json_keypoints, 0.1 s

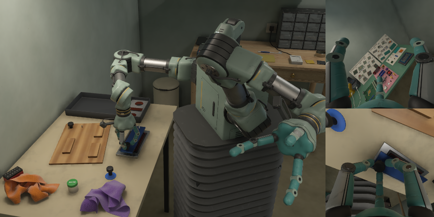R 418 -137 68, 0 0 -100, -48 -88 0, 31, tips 0 -23 147, 19 12 146, -21 12 146. L 246 601 479, 87 49 -7, 48 -87 -13, 142, tips 0 82 147, 71 -41 147, -71 -41 147. Base. Camera 601 1049 915, -25 -83 -49, -96 29 -2
{"right": {"points": [418.7, -137.1, 188.1, 430.4, -115.0, 68.0, 406.2, -159.6, 68.2], "thumb": [0.0, -23.4, 146.5], "index": [19.5, 11.5, 146.3], "middle": [-21.1, 11.7, 146.1]}, "left": {"points": [141.2, 542.7, 488.1, 284.3, 530.6, 469.2, 207.1, 671.7, 489.7], "thumb": [0.0, 82.0, 146.6], "index": [71.1, -41.1, 146.5], "middle": [-71.1, -41.0, 146.5]}, "base": [0.0, 0.0, 0.000]}

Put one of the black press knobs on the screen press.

{"right": {"points": [430.6, -152.7, 215.8, 445.3, -127.4, 95.7, 414.9, -178.5, 96.0], "thumb": [0.0, -27.9, 146.5], "index": [24.2, 13.7, 146.4], "middle": [-24.9, 13.9, 146.1]}, "left": {"points": [140.8, 542.7, 488.1, 283.9, 530.7, 469.4, 206.6, 671.7, 489.9]}}
